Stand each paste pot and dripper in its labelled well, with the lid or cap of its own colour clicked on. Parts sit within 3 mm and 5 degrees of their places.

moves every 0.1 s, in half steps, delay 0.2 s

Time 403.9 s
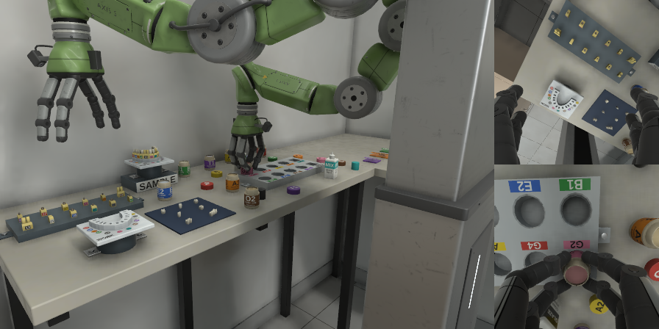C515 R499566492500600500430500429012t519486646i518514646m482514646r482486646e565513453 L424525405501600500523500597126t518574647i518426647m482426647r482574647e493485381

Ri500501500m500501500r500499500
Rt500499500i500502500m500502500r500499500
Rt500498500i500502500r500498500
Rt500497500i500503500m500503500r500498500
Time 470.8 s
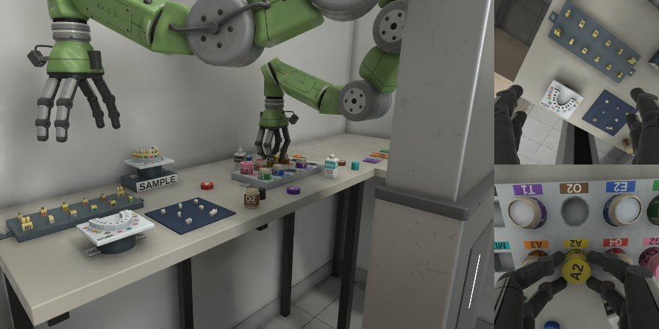C515 R520563512500600500430500429028t519478646i518521646m482521646r482478646e570515455 L424525405501600500523500597126t518574647i518426647m482426647r482574647e493486381

Rt500501500i500499500
Rm500499500r500501500
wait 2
R500480500
R500462500t500503500i500497500m500497500r500503500
R495472505t500505500i500495500m500495500r500505500
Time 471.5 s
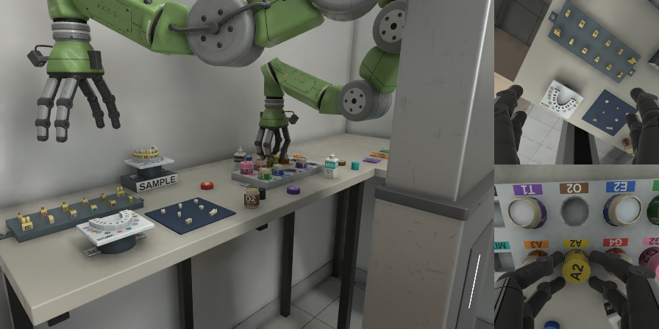C515 R520563512500600500429500429030t519477647i518523647m482523647r482477647e570515455 L424525405501600500523500597126t518574647i518426647m482426647r482574647e493486381

R491492510t500505500i500495500m500495500r500505500
R488502513t500505500i500495500m500495500r500505500
R488504513t500504500i500495500m500495500r500505500
R492504508t500503499i500496499m500496499r500505499
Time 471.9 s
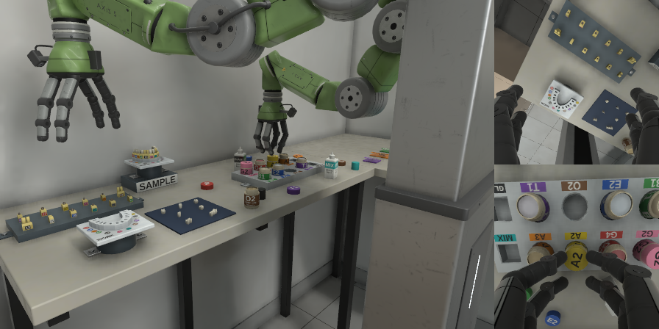C515 R518558514500600500430500429021t519482647i518519647m482518647r482481647e568514457 L424525405501600500523500597126t518574647i518426647m482426647r482574647e493486381

R498506501t500507498i500491497m500491497r500510497
R502514499t500501499i500498499m500498499r500502499
R502520499t500503499i500495498m500495498r500505498
R502522499t500497502i500503502m500503502r500496502
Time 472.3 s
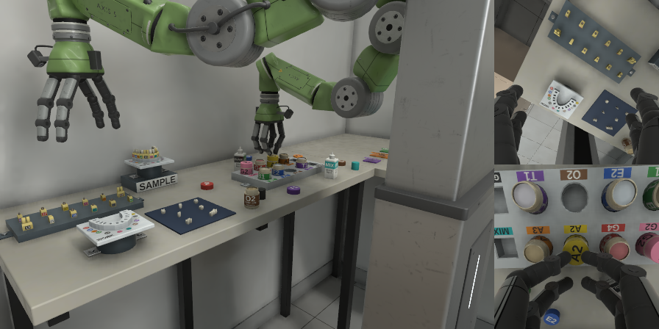C515 R516560515500600500430500429008t519488645i518512645m482511645r482489645e566514459 L424525405501600500523500597126t518574647i518426647m482426647r482574647e493486381

R502528499t500496502i500504502m500502501r500498501
R502528499t500500501i500499501m500498500r500503500
Rt500503499i500493498m500491496r500510496
Rt500505499i500491498m500489496r500511495
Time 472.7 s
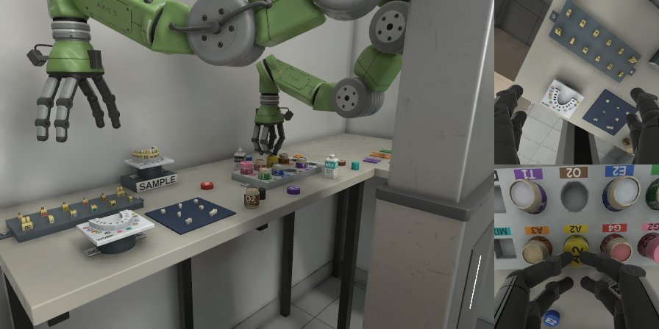C515 R516561516500600501429501429006t519489644i518511644m482512646r482488646e566514459 L424525404500600500523500597126t518574647i518426647m482426647r482574647e493486381

Ri500492498
R503522495m500495498r500505498
R503504495t499498502i500501501m500499499r500501499
R505486497t499493504i500507504m500506502r500494502
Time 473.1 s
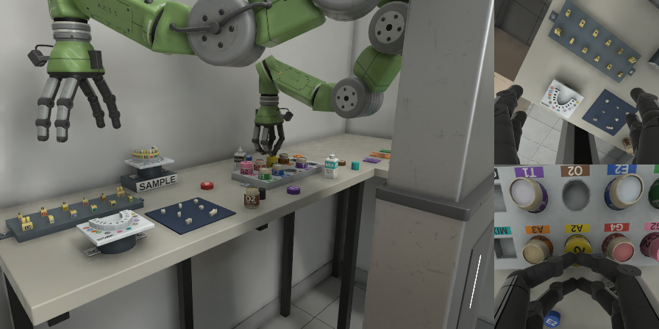C515 R516561516501600501429501429000t519493642i518505642m482506644r482494644e566514460 L424525405500600500523500597126t518574647i518426647m482426647r482574647e493486381

R513484512t500485504i500517504m500516503r500484503
R526488534t500485503i500518503m500517503r500482503
R545496557m500513501
R556498577
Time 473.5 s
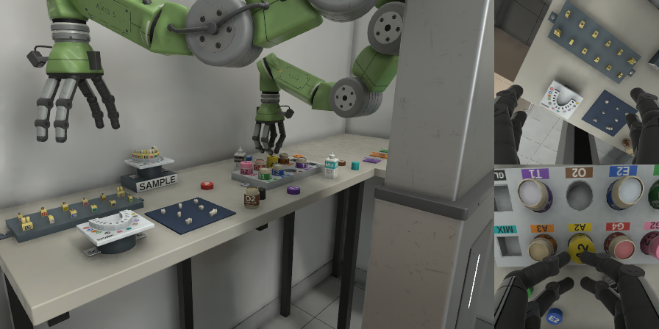C515 R518559518500600500430500429017t518482646i518515646m482516646r482485646e566514460 L423526405501600500523500597126t518574647i518426647m482426647r482574647e493486381

R562498587
R563498591
R563500591
R563500589
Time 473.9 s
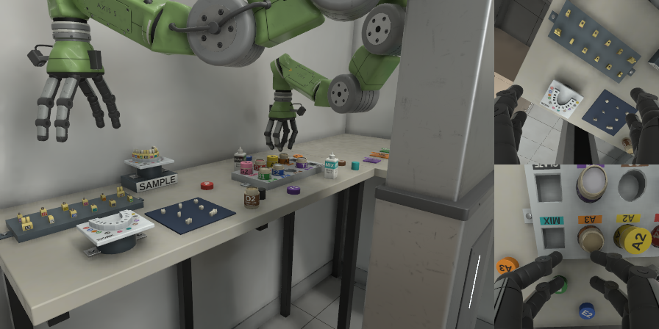C515 R530559535499600499430499429034t518475647i518525647m482525646r482475647e566512467 L424525405501600500523500597126t518574647i518426647m482426647r482574647e493486381

R562502587
R558508579
R540522554
R518532525
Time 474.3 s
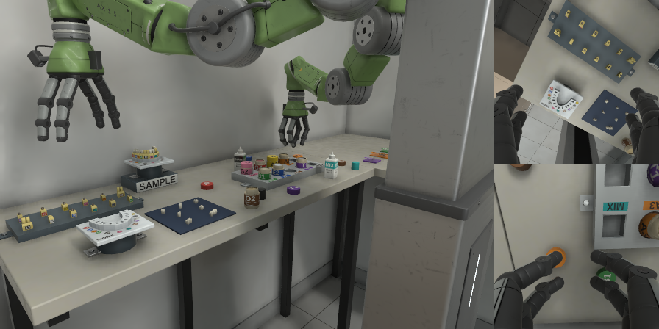C515 R543560554500600499430499429034t518475647i518525647m482525646r482475647e566508480 L424525405501600500523500597126t518574647i518426647m482426647r482574647e493486381

R505522505
R501506498
hold
hold
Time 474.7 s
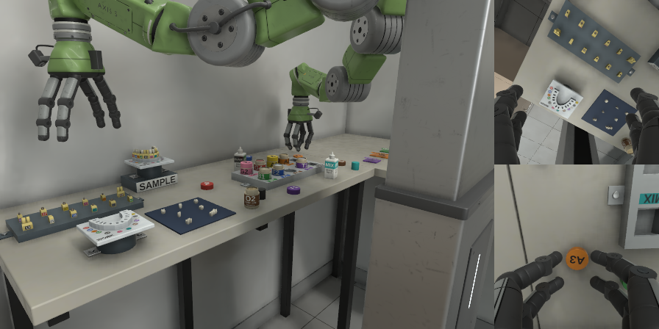C515 R547565560500600500430500429034t518475647i518525647m482525646r482475647e567507486 L424525405501600500523500597126t518574647i518426647m482426647r482574647e493486381

hold
hold
R501512498
R501526498
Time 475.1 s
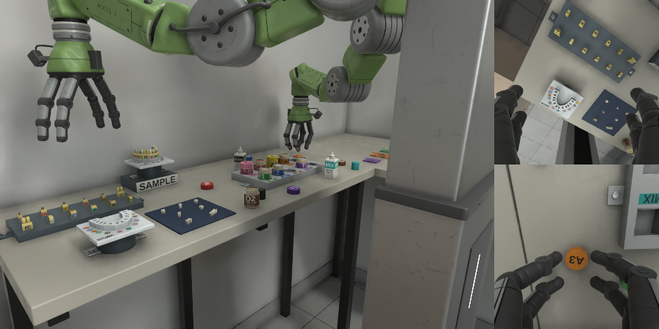C515 R547565560500600500429500429034t518475647i518525647m482525646r482475647e567507485 L424525405501600500523500597126t518574647i518426647m482426647r482574647e493486381

R499534498
R501532498t500504500i500497500m500498500r500503500
R501522498t500510500i500491500m500492500r500509500
R501510498t500506500i500488500m500489500r500512500
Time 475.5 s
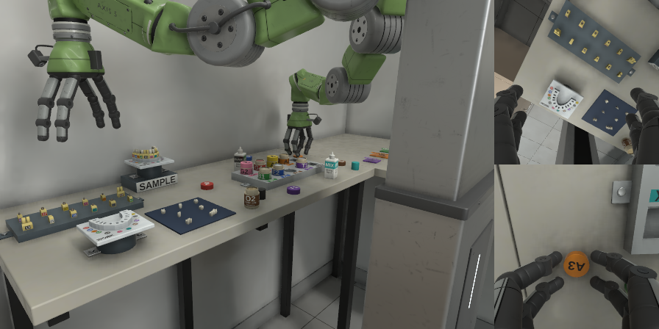C515 R547571560500600500430500429034t518475647i518525647m482525646r482475647e567507485 L424525405501600500523500597126t518574647i518426647m482426647r482574647e493486381

R501502498t500506500i500494500r500506500
Rt500504500i500495500m500495500r500505500
Rt500504499i500496498m500497499r500505498
Rt500506497i500490496m500492497r500510496
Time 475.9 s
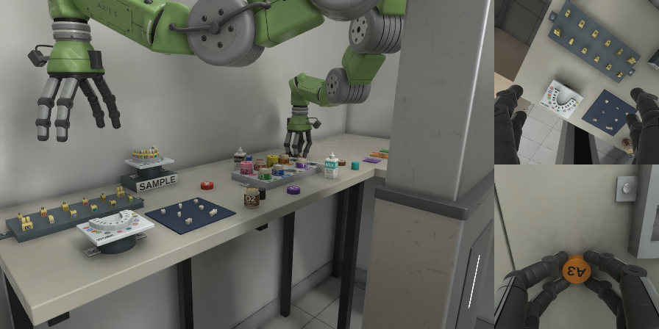C515 R547573560500600500430500429017t518483647i518516647m482517647r482483647e567508485 L424525405501600500523500597126t518574647i518426647m482426647r482574647e493486381

Rt500509496i500486494m500487495r500515494
Rt500506497i500491496m500491496r500509496
R501496498i500491497
R501482496
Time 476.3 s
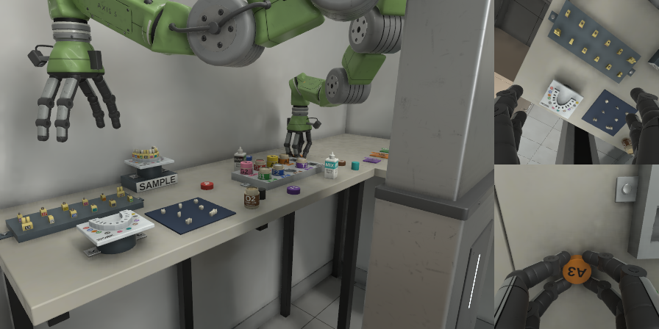C515 R547573560500600500430500429013t518486646i518515646m482515646r482486646e567508485 L424525405501600500523500597126t518574647i518426647m482426647r482574647e493486381

R498466491r500509497
R489452472
R480444451
R471456430t500507498i500489496m500491497r500511496
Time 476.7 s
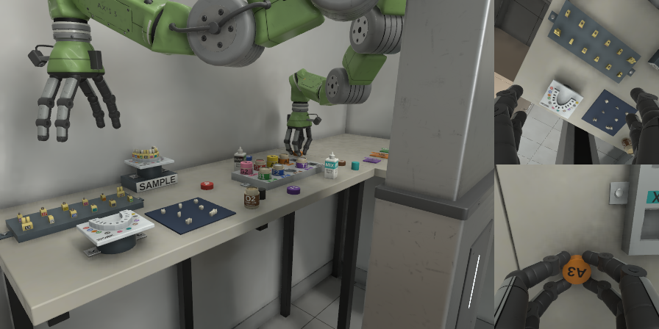C515 R546568559500600500429500429013t519485646i518515646m482515646r482485646e567508485 L424525405501600500523500597126t518574647i518426647m482426647r482574647e493486381

R462472416t500508497i500488495m500489496r500512495
R460482409i500487495r500513495
R459484411
R461484413
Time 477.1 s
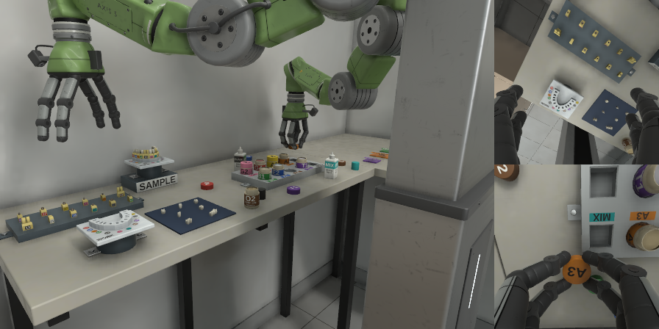C515 R539560543500600501429501429013t519486646i518514646m482515646r482486646e567511474 L424525405501600500523500597126t518574647i518426647m482426647r482574647e493486381

R465488420i500488495
R475496440
R484504460
R492504481t499506498i500490497m500491497r500510497
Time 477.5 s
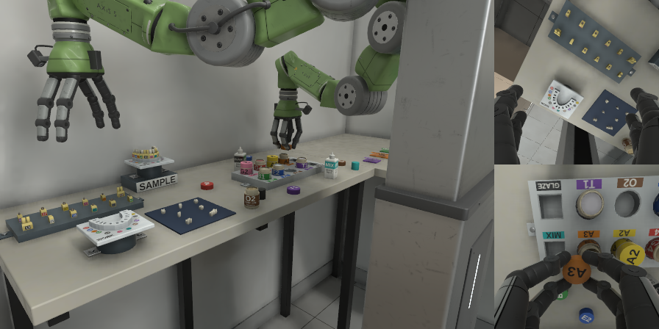C515 R531557526500600501429501429013t519486646i518514646m482515646r482486646e569513462 L424525405501600500523500597126t518574647i518426647m482426647r482574647e493486381

Rt499505498i500492497m500493497r500508497
hold
hold
R502506499
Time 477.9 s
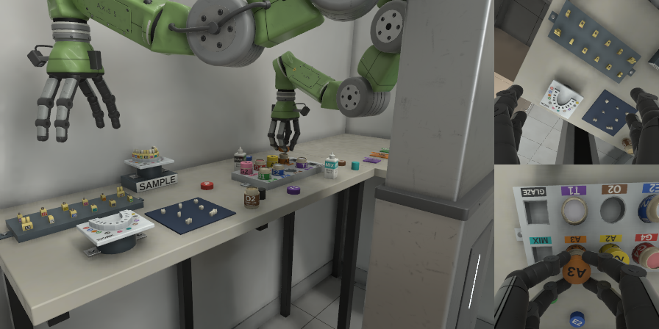C515 R529558523500600500429500429013t519486646i518514646m482515646r482485646e569513459 L424525405501600500523500597126t518574647i518426647m482426647r482574647e493486381

R502514499
R502520499
R502522499
R502516499
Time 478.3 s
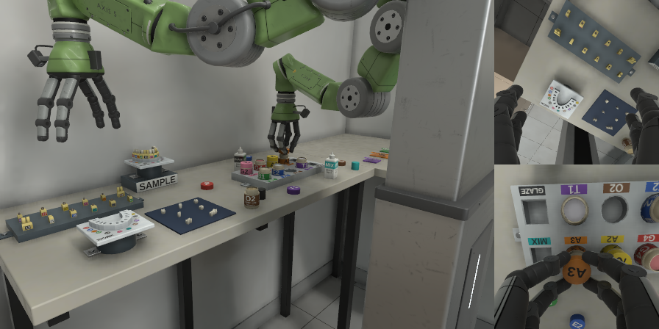C515 R529560523500600500429500429013t519486646i518514646m482515645r482485646e570514459 L424525405501600500523500597126t518574647i518426647m482426647r482574647e493486381

Rt500504499i500494498m500494499r500507498
R501500498t500501499i500498499m500498499r500502499
Rt500499500i500501500m500501500r500499500
Rt500499500i500501500r500499500
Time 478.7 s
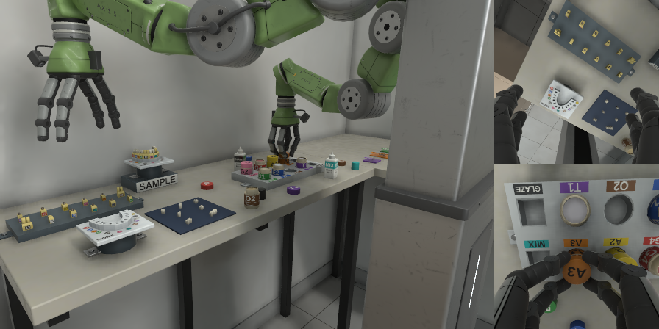C515 R530563523500600500429500429013t519486646i518515646m482516646r482485646e570515458 L424525405501600500523500597126t518574647i518426647m482426647r482574647e493486381

Rt500498500i500502500m500502500r500498500
Rt500497500i500502500m500502500r500498500
Rt500493500i500506500m500506500r500494500
Ri500507500m500506500r500493500
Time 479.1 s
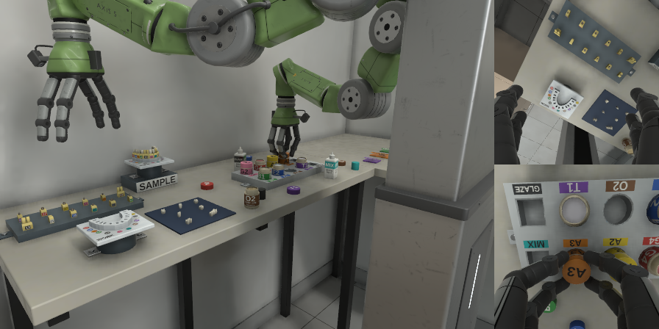C515 R530563523500600500430500429017t519484646i518517646m482517646r482483647e570515458 L424525405501600500523500597126t518574647i518426647m482426647r482574647e493486381

Ri500505500m500504500r500495500
Rm500501501r500498500
hold
hold
